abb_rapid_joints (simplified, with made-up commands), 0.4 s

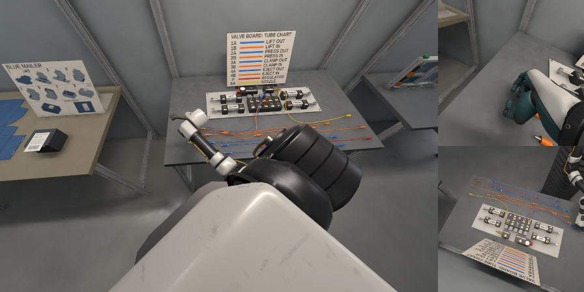R joints 9 6 90 -4 -58 46, 527 -277 28, 20 27 -94, 80 -60 0, 10, tips 17 30 106, 18 65 107, 6 44 75, -10 40 66, -22 39 60. Torso joints 429. Base. Head -45 60. Camera 40 -50 695, 35 -35 -87, -71 -71 0
MoveAbsJ [9.1,5.5,89.7,-4.1,-58.3,45.5], v10, fine, tool0;
g_MoveTo 9.6;
Set_thumb [17.5,29.6,106.3];
Set_index [17.7,64.7,107.4];
Set_middle [6.3,43.6,74.7];
Set_ring [-9.9,40.0,66.0];
Set_little [-21.6,38.6,59.6];
Set_torso [429.0];
Set_base [0.0,0.0,0.0];
Set_head [-44.9,60.0];

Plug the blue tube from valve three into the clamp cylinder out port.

MoveAbsJ [8.2,6.8,90.0,-2.9,-57.5,45.7], v20, fine, tool0;
g_MoveTo 9.7;
Set_thumb [17.5,29.5,106.3];
Set_index [17.7,64.8,107.4];
Set_middle [5.8,43.6,74.6];
Set_ring [-9.9,40.1,66.0];
Set_little [-21.4,38.5,59.5];
Set_base [-0.1,-0.1,0.0];
